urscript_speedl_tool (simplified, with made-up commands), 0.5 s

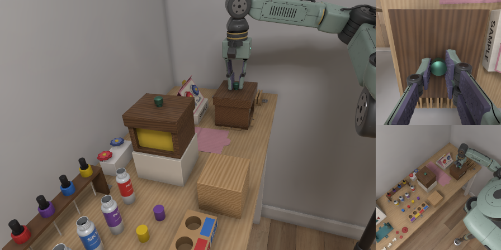R 136 355 813, 0 100 0, -93 0 37, 20. Base. Camera 497, -5 53 85, 100 9 0

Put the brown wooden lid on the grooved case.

speedl(in_tool([0.000, 0.000, 0.010, 0.00, 0.00, 0.00]), a=5)
rq_move(187)
set_base([0.000, 0.000, 0.000])
